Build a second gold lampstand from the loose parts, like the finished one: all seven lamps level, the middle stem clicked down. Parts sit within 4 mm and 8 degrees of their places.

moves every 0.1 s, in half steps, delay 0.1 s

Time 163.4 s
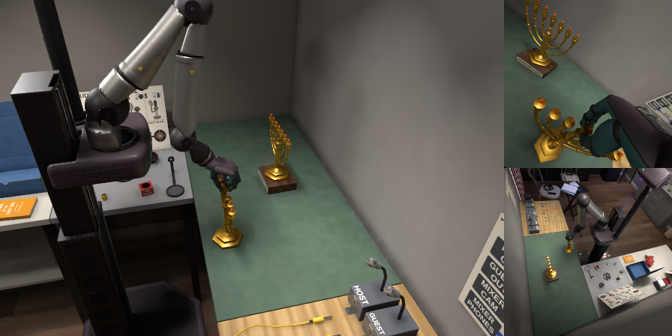C536 R479697499503600498597498523011t515532624i524556625m507559625r490543555l478541551e463561508

R497506496
R496510498
R498512499
R498512499
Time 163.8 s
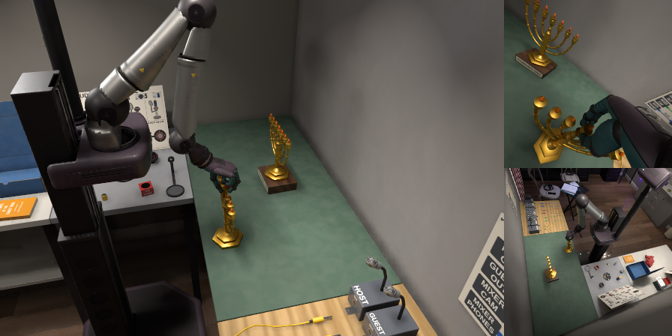C536 R479698498504600498597496523011t515532624i524556625m507559625r490543555l478541551e465563508

R498512499e513518514
R498512499e511518513
R498512499e512518511
R498512499e511516505
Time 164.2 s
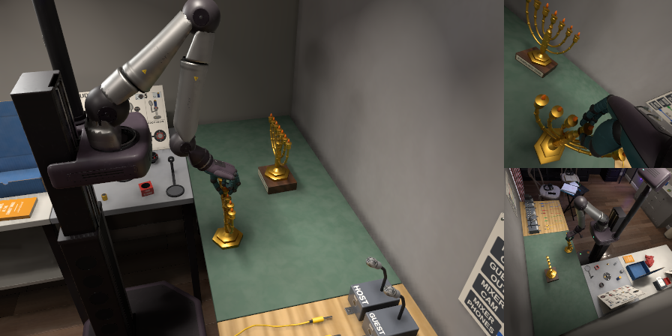C536 R479701498504600498597496523011t515532624i524556625m507559625r490543555l478541551e467566509

R498508499e508512502
hold
hold
hold
